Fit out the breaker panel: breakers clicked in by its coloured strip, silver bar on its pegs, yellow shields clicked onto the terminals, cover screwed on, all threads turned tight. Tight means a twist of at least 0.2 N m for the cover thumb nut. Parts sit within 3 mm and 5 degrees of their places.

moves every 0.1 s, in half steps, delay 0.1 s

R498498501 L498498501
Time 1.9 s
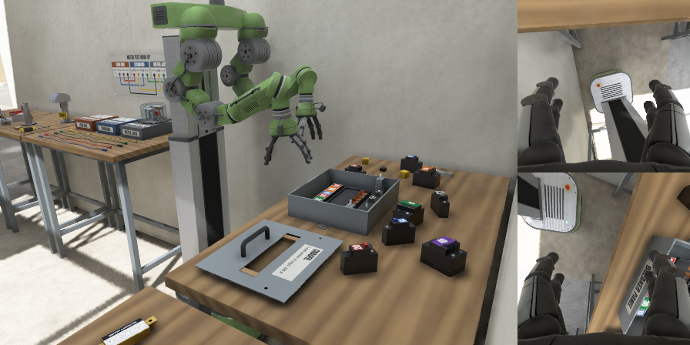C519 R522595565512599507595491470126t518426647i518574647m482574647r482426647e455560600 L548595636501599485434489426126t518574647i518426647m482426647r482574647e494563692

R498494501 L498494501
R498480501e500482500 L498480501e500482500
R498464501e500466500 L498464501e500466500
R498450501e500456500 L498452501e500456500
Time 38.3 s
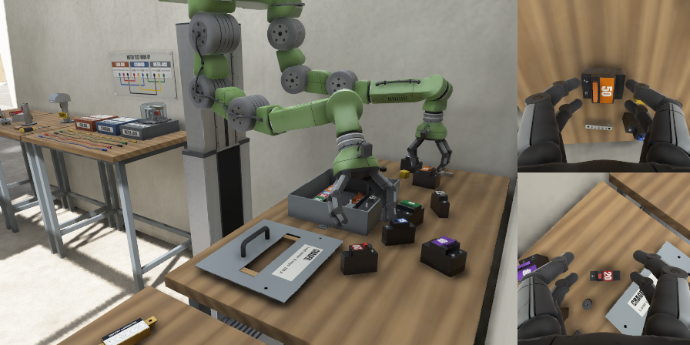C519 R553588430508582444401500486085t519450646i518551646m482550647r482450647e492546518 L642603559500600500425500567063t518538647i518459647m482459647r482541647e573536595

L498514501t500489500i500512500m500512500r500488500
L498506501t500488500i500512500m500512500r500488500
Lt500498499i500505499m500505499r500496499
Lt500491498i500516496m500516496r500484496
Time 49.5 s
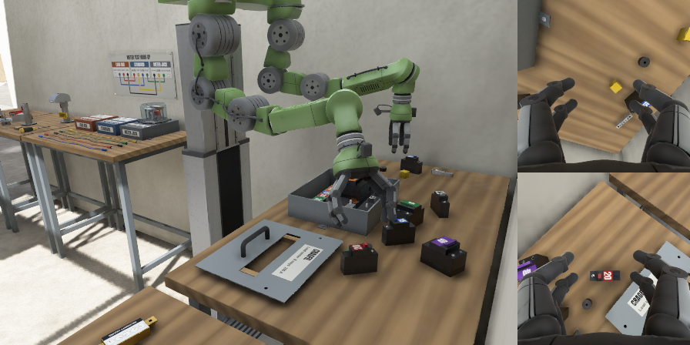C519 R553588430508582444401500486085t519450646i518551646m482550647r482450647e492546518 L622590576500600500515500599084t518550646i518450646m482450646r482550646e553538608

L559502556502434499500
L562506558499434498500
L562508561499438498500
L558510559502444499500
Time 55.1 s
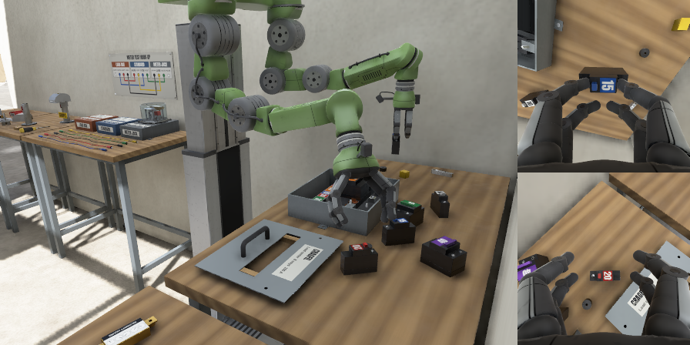C519 R553588430508582444401500486085t519450646i518551646m482550647r482450647e492546518 L619577567501600499536500593035t518525647i518474647m482486644r482513644e553532605

L434492437499566503500i500508498m500497501r500503501
L435492438499566503500t500493498i500509498m500500499
L434492439500566500500
L430494441500566500500m500501500r500499500
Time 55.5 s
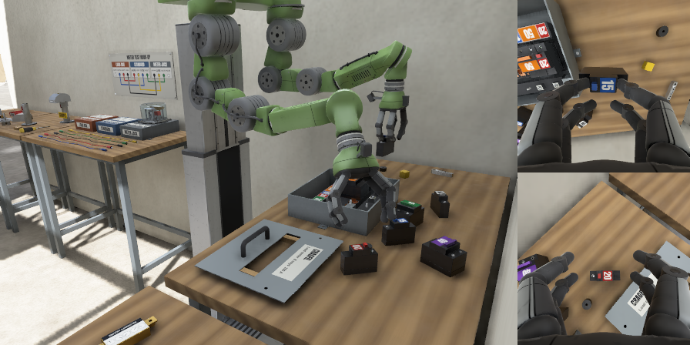C519 R553588430508582444401500486085t519450646i518551646m482550647r482450647e492546518 L605576553501600499577500564036t518525647i518473647m482482645r482518645e548533602

L430494441498566501500t500493498i500511497m500502500r500498499
L429496440498566501500t500492498i500512497m500503500r500497499
L427498439500564500500
L424500438500566500500i500511497m500501500r500499500
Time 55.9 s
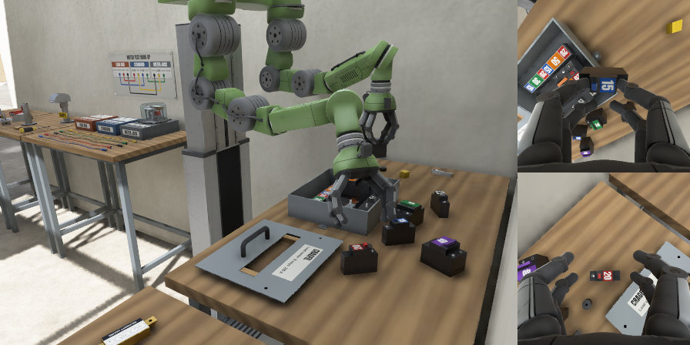C519 R553588430508582444401500486085t519450646i518551646m482550647r482450647e492546518 L590575539501600499598499518036t518525647i518473647m482484645r482517645e543535598

L423500436498566501500t500494498i500510497m500498500r500501500
L419502434499564503500t500495499i500508498m500496501r500503501
L416508433501562502500i500507499m500495501r500504501
L422516439500556500500i500508498m500498500r500502500
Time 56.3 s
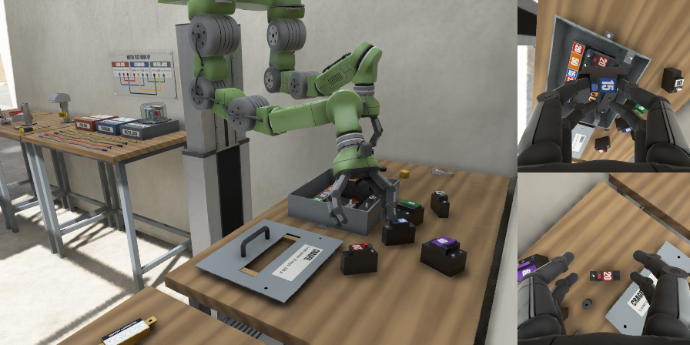C519 R553588430508582444401500486085t519450646i518551646m482550647r482450647e492546518 L573575525500600499595500469036t518525647i518473647m482483645r482517645e540536592

L447538462498536501500t500493498i500509498m500501500r500499500
L476558484498516501500t500493498i500511497m500503499r500498499
L495566499t500492497m500503499r500497499
L500564504
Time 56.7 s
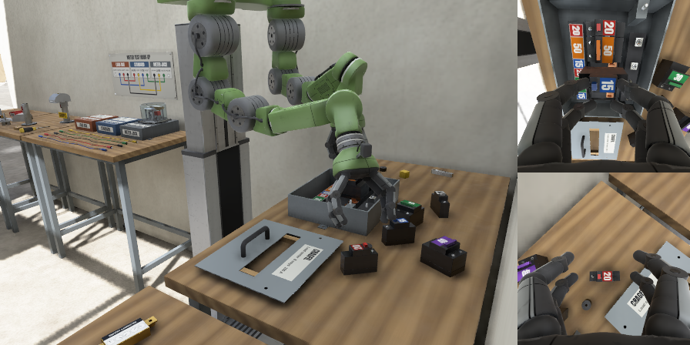C519 R553588430508582444401500486085t519450646i518551646m482550647r482450647e492546518 L561584515500600500582500443036t518525647i518473647m482482645r482518645e537541586

L501554506t500493498r500499500
L500538504t500492498i500513497m500502500r500498500
L499518503t500490497i500516496m500504499r500496499
Li500515496
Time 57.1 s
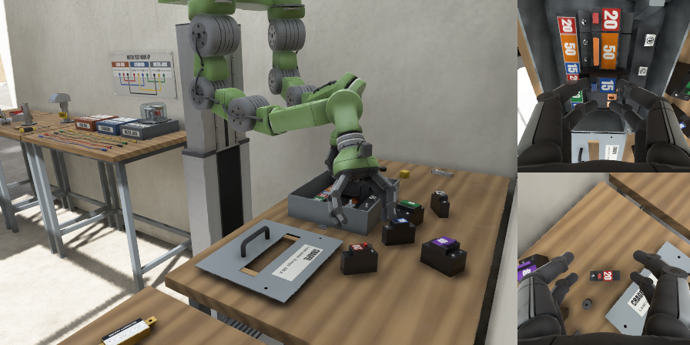C519 R553588430508582444401500486085t519450646i518551646m482550647r482450647e492546518 L562596516499600499582500443036t518525647i518473647m482484644r482516644e537547588

Lt500491497i500513496m500501499r500499499
Lt500492498i500511497m500498501r500502501
Lt500493498i500510497m500496501r500504501
Lt500494498r500504501
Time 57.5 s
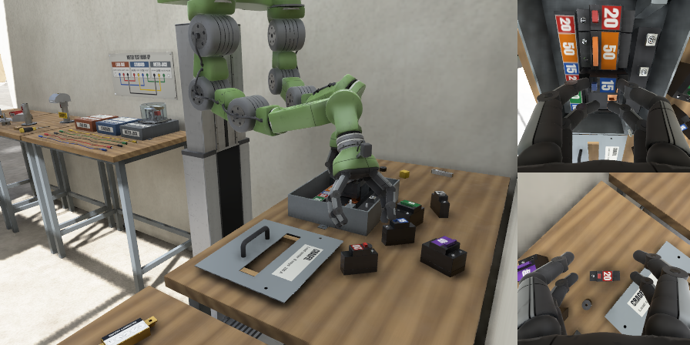C519 R553588430508582444401500486085t519450646i518551646m482550647r482450647e492546518 L561596515500600499582500443035t518525647i518473647m482486644r482514644e537548588

Li500509498m500497501r500503501
L500498504t500493498i500511497m500499500r500500501
Lt500489497i500515496m500505499r500495499
Lt500487496i500518495m500508497r500492497
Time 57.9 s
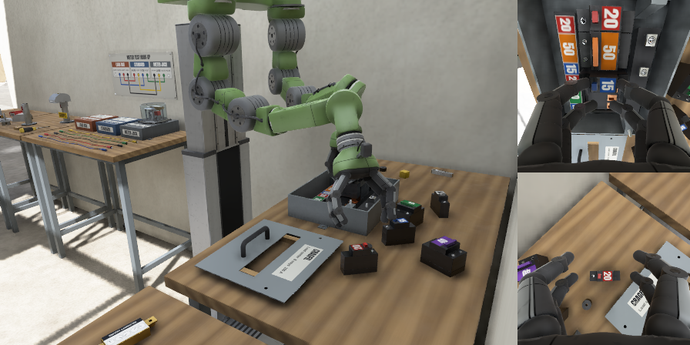C519 R553588430508582444401500486085t519450646i518551646m482550647r482450647e492546518 L562596516500600499582500443036t518525647i518473647m482483645r482517645e537548588

hold
Lt500490497i500515496m500501499r500499499
L500500504t500493498i500511497m500495502r500505502
L502502508499502498500t500494499i500509498m500492503r500508503
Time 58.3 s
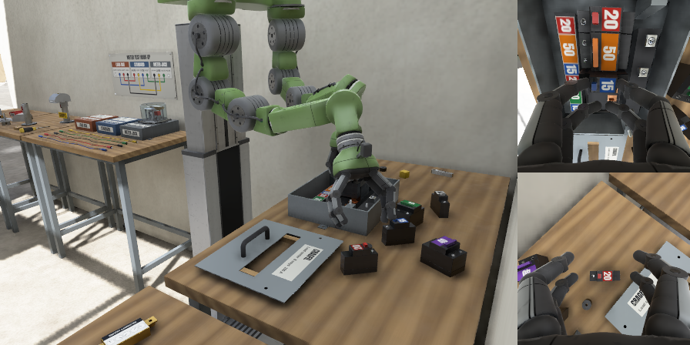C519 R553588430508582444401500486085t519450646i518551646m482550647r482450647e492546518 L562596516500600499582500443035t518524647i518474647m482490642r482510642e537548588

L503502510t500495499i500508499m500493503
L501502506i500508498m500496501
L499506503
L499514503
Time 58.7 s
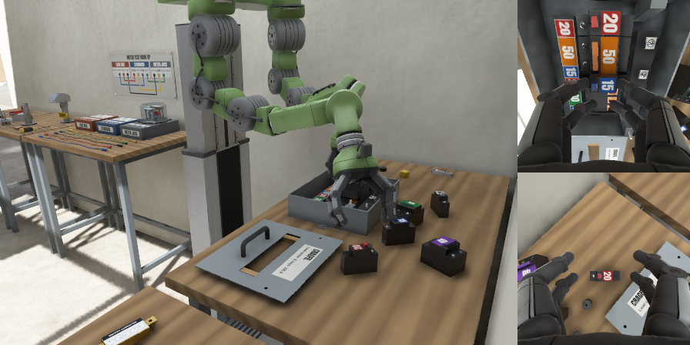C519 R553588430508582444401500486085t519450646i518551646m482550647r482450647e492546518 L562597517500600499582499442036t518525647i518473647m482482645r482518645e537549589

L499514503t500493498i500510498m500501500r500499500
Lt500491498i500512497m500503499r500497499
Lm500504499
L499498503m500503499
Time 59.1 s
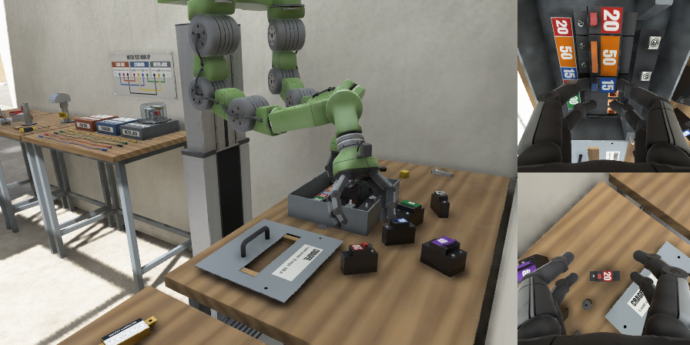C519 R553588430508582444401500486085t519450646i518551646m482550647r482450647e492546518 L562600516500600499582499442036t518525647i518473647m482483645r482517645e537550589

Lt500493498i500510497m500499500r500501500
L499502503t500495498i500508498m500496501r500504501
L499510503i500506498m500495501r500505501
L499514503t500496499i500506499m500496501
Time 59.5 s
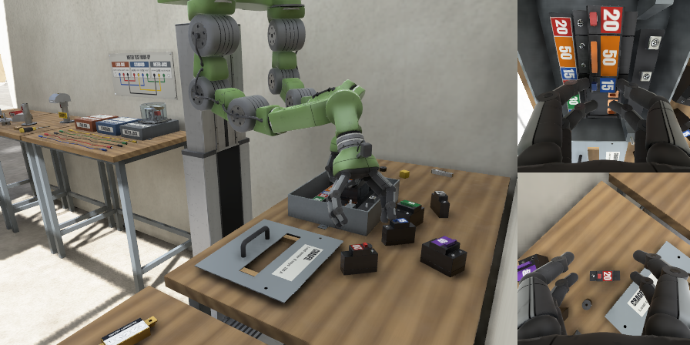C519 R553588430508582444401500486085t519450646i518551646m482550647r482450647e492546518 L562600516500600499581499442036t518525647i518473647m482483645r482518645e537550589

L499518503t500493499i500510498m500501500r500499500
L499524503t500490497i500517496m500508497r500492497
L499530503t500484495i500524493m500516494r500484494
L499532505i500526492m500515494r500485494
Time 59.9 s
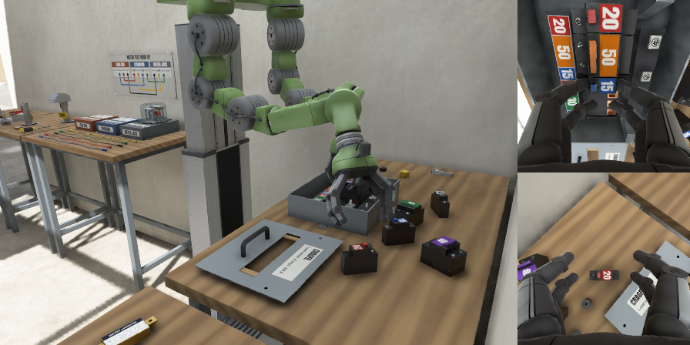C519 R552587431508582443401500486085t519450646i518551646m482550647r482450647e492546518 L562601516501600499582498442035t518524646i518473646m482485644r482515644e537550589

L499530505i500524494m500508497r500492497
L499524505t500487496i500521496m500500501r500500501
L499514505t500489497i500518497m500496502r500504502
L499506505t500491498i500515498m500494503r500506503
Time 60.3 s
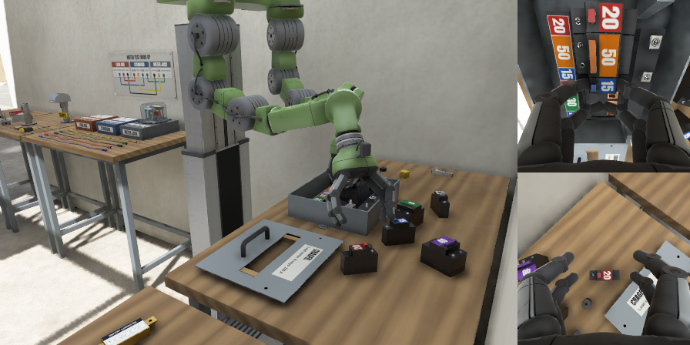C519 R552588430508582443401500486085t519450646i518551646m482550647r482450647e492546518 L562601516501600499582498442034t518524646i518473645m482493641r482507641e537550588

L499498505t500492498i500513498m500493502r500507502
L499492505t500494498i500511498m500493502r500507502
L499490505t500495499i500509499m500493502r500506502
L499490505497500499500
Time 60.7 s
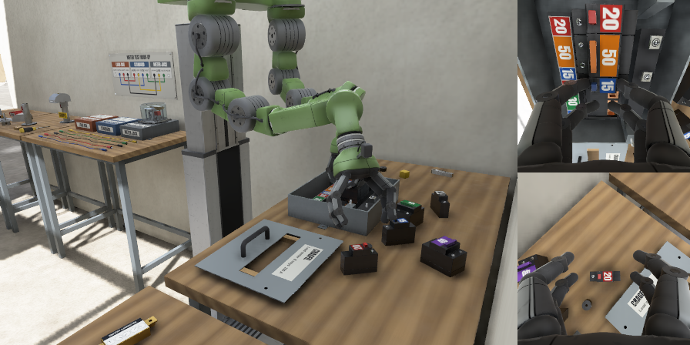C519 R553588430508582444401500486085t519450646i518551646m482550647r482450647e492546518 L562601516500600499582499442036t518525647i518473646m482485644r482515644e537550589

Lt500491498i500513497m500501500r500499500
L499494503t500490497m500504499r500496499
Lt500491497i500512497m500503499r500497499
Lt500493498i500509497m500499500r500501500
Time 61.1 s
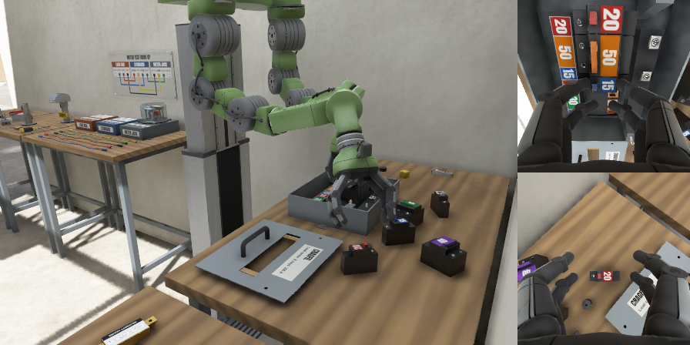C519 R553588430508582444401500486085t519450646i518551646m482550647r482450647e492546518 L562600516500600498582499442035t518525647i518474647m482485644r482515644e536550590

R499508503 L499496503t500496499i500505499m500498500r500502500
R499522503 L499498503t500501500i500501500m500499500r500501500
R498532504 L499500503i500499500m500499500r500501500
R498532504 Lt500502500i500499500m500498500r500502500
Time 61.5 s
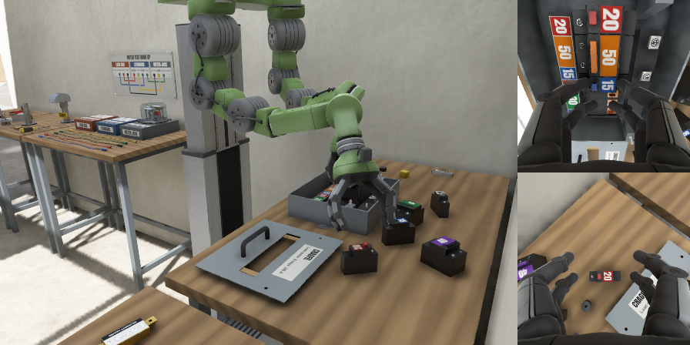C519 R553591430508582444401500486085t519450646i518551646m482550647r482450647e492547518 L562600516500600498582499442038t518526647i518472647m482484644r482516644e536550590

R498524504 Lt500502500i500498500m500497501r500503501
R499510503 Lt500503500i500498500m500497501r500503501
L499488503t500507499i500493499m500488501r500513501
L499466503m500486501r500514501
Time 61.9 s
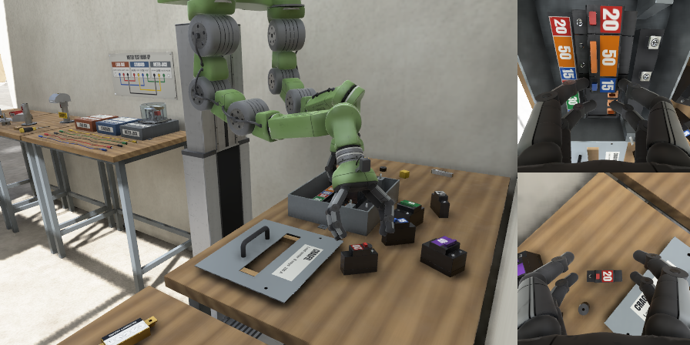C519 R553595430508582444401500486085t519450646i518551646m482550647r482450647e491548518 L562600516501600498582499442043t518529647i518470647m482481645r482519645e536550589

L504448507500496500500i500496499m500488501r500513501
L514438512500492500500t500501500i500499500m500493501
L539446526500486500500m500496501
L569464543500478500500
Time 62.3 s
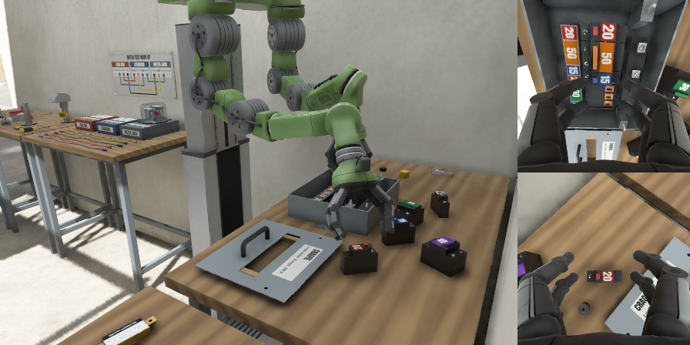C519 R552595430508582444401500486085t519450646i518551646m482550647r482450647e491548518 L565589518501600498584498446053t518534646i518465647m482468646r482533646e537545589

L586484551501472502500
L590498554501472502500
L583504551502474499500
L569504543501480497500r500501500
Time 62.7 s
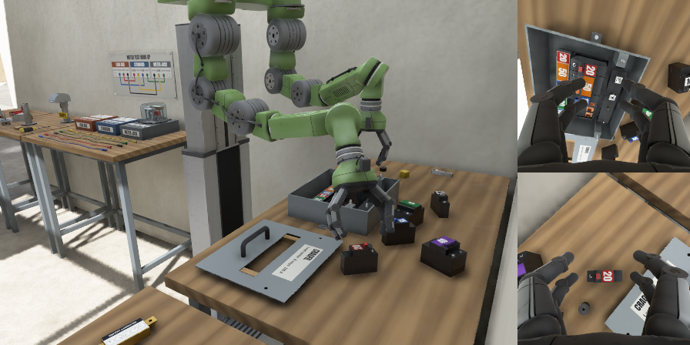C519 R553595430508582444401500486085t519450646i518551646m482550647r482450647e491548518 L583586528500600498593499464053t518534647i518466647m482466647r482533646e542543592

L554500533501486497500
L540496525499490498500
L525496518500494500500
hold
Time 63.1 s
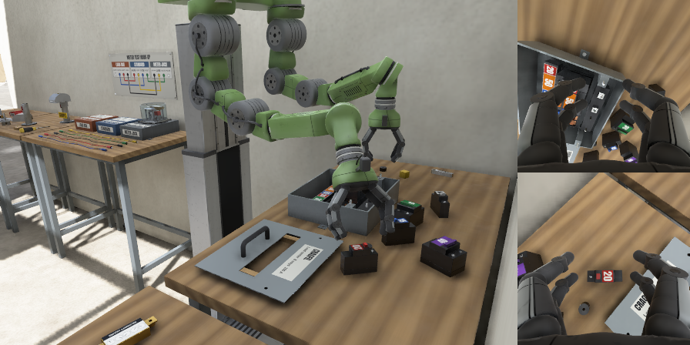C519 R553595430508582444401500486085t519450646i518551646m482550647r482450647e491548518 L595586535501600498596499473053t518534647i518466647m482466647r482534646e547543594

hold
hold
hold
hold
hold
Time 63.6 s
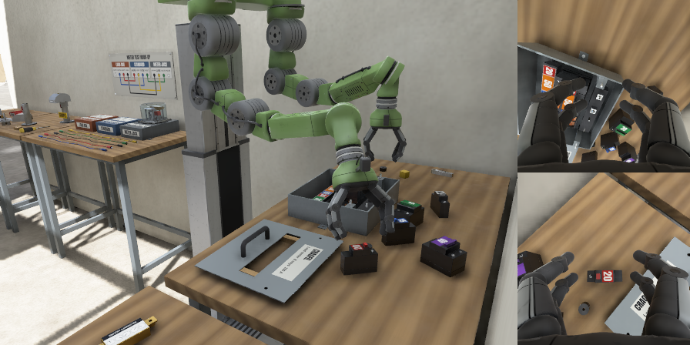C519 R553595430508582444401500486085t519450646i518551646m482550647r482450647e491548518 L595586535501600499596499474053t518534647i518466647m482466647r482534646e547542594

hold
R496514500497500499500t500508500i500494500m500495500r500506500
R496528500t500514500i500488500m500489500r500511500
R496532500i500487500m500488500r500512500
R498530501i500488500m500488500r500512500
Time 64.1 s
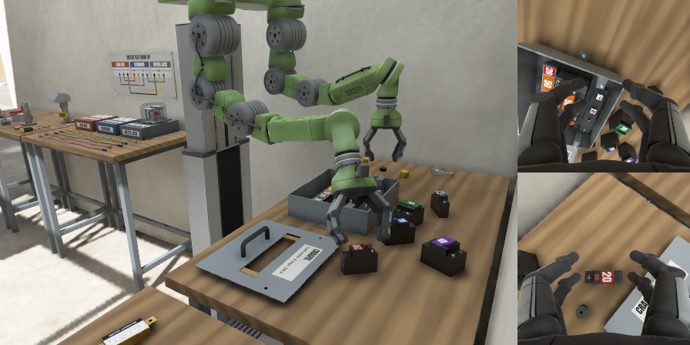C519 R552599430508582443401500486068t519459646i518543646m482544647r482457647e491550519 L595586535501600499596499474053t518534647i518466647m482466647r482534646e547542594

R498524501t500507500i500488500m500488500r500512500
R499514503t500511500i500488500m500488500r500512500
R499504503t500511500i500488500m500488500r500512500 L498498501
Rt500504499i500494499m500494499r500506499
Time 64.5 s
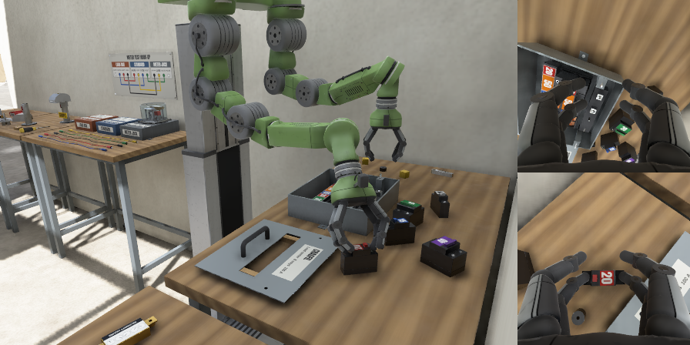C519 R552604430508582443401500486043t519470647i518529646m482530647r482470647e491551519 L595586535501600499596499474053t518534647i518466647m482466647r482534646e547542594

Rt500516495i500475492m500474491r500526491
Rt500529487i500459478m500457477r500544477
Rt500535481i500454469m500448466r500552466
Rt500518490i500476485m500453472r500547472
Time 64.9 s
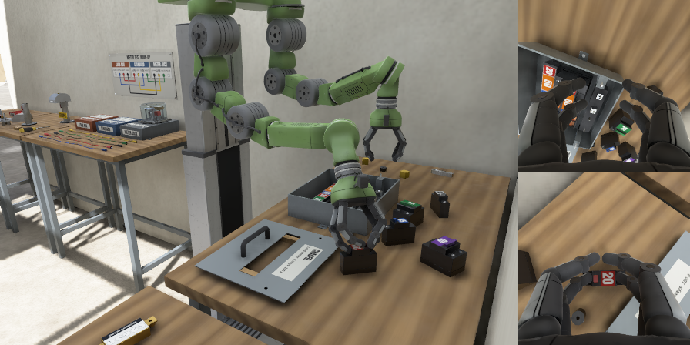C519 R552604430508582443401500486000t519491640i518501636m482525646r482476646e491551519 L595586535501600499596499474053t518534647i518466647m482466647r482534646e547542594

Rt500485507i500523511m500498501r500502501
Rm500497501
R499490503m500497501 L499500503
R498484501m500495500r500505500
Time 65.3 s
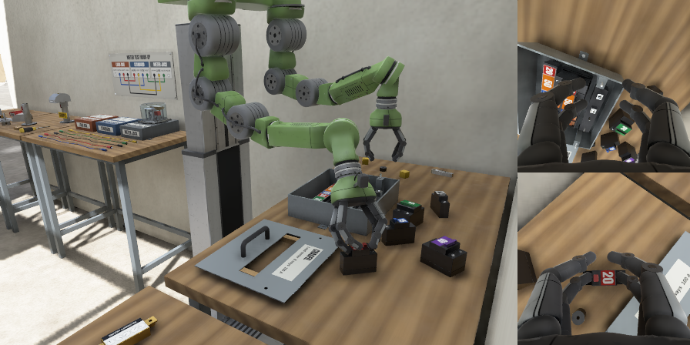C519 R552604430508582443401500486022t519479646i518517645m482526647r482474647e491551519 L595586535501600499596499474053t518534647i518466647m482466647r482534646e547542594

R500474500m500494499
R498466501i500501500m500493499r500507499
R498460504
R498462504t500501500i500499500m500492499r500508498
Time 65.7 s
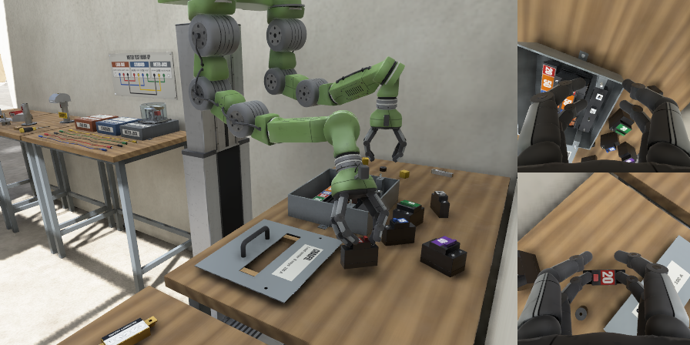C519 R552598430508581443401500486031t519476647i518523647m482526648r482474648e491550519 L595586535501600499596499474053t518534647i518466647m482466647r482534646e547542594

R499474503m500491498
Rr500509498
Rm500491497r500510497
Rm500490497
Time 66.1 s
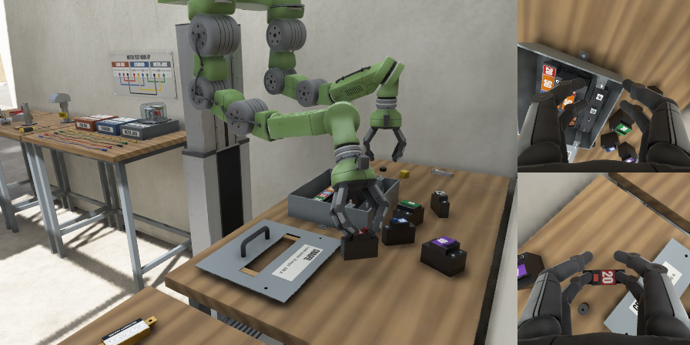C519 R552594430508582443401500486029t519477647i518522647m482526648r482474648e491548519 L595586535501600499596499474053t518534647i518466647m482466647r482534646e547542594

Rr500511497
R499492503m500489497r500511497
R500472512500488500500m500488496r500512496
R503454524500474500500
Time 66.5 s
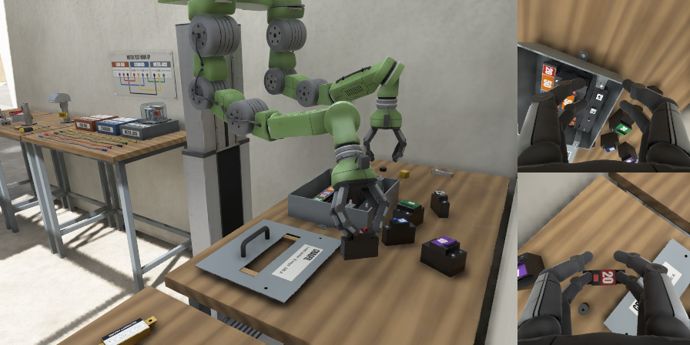C519 R552593430509582443401500485029t519477647i518522647m482526648r482474648e491548519 L595586535501600499596499474053t518534647i518466647m482466647r482534646e547542594

R511450542500458500500m500487496r500513496
R518454557500446500500r500513496
R522464564498440501500m500486496r500514496
R524472567501436502500
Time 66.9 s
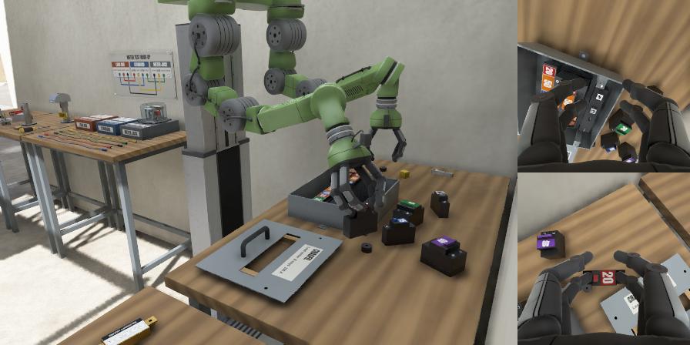C519 R556583440527581449412500453029t519477647i518522647m482526647r482474647e485548524 L595586535501600499596499474053t518534647i518466647m482466647r482534646e547542594

R523480566501434502500m500485495r500515495
R518484566500434500500
R513488569502434499500m500484495r500516495
R511488570502434499500
